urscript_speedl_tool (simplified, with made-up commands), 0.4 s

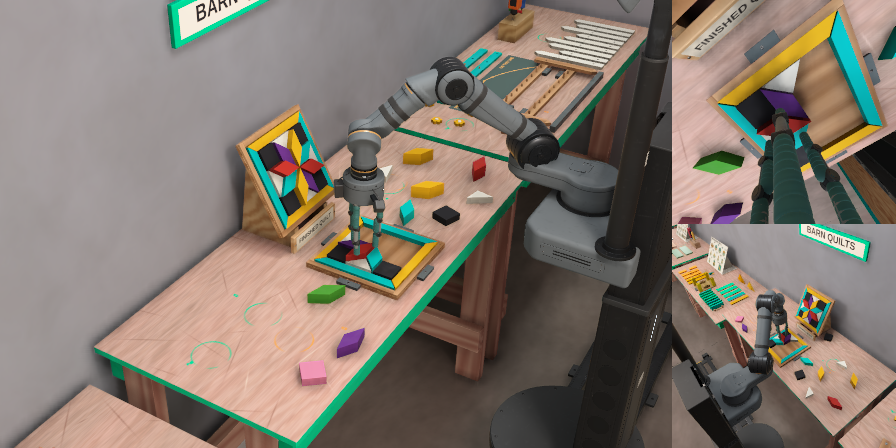R 65 1310 1885, 0 100 0, 41 0 91, 51. Base. Camera 1377, 0 55 83, 100 0 0

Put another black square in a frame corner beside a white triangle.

speedl(in_tool([0.074, 0.154, -0.034, 0.03, 0.24, -0.16]), a=5)
rq_move(220)
set_base([0.000, 0.000, 0.000])
